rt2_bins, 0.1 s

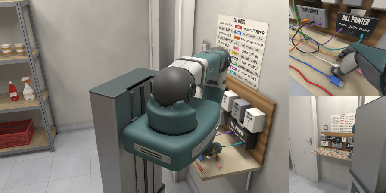R 21 445 894, -45 32 -83, 58 81 0, 18, tips 17 24 125, 16 71 126, 7 44 74. Base. Camera 341 -522 1664, -53 74 -41, 82 57 -3

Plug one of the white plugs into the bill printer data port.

0 129 126 128 127 127 128 199 128 128 128 128 128 128 128 128 128 128 128 128
